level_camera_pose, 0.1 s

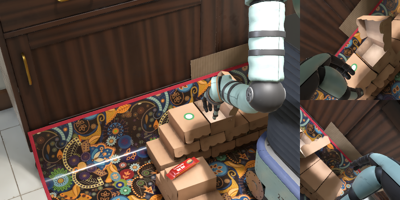R 418 984 1416, 0 100 0, -41 0 91, 81, tips 13 -10 103, 18 89 104, 3 90 105. L 155 1090 1281, 0 100 0, 33 0 -94, 30, tips 13 -18 105, 18 -60 106, 4 -60 105. Camera 1397, -3 62 78, 100 5 0
R605746604500600500459500591081t500500500i500500500m500500500 L539773570500600500533500406030t500500500i500500500m500500500

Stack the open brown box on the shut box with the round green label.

R604746604500600500459500591081 L544780579500600500530500405029t500501500i500501500m500501500
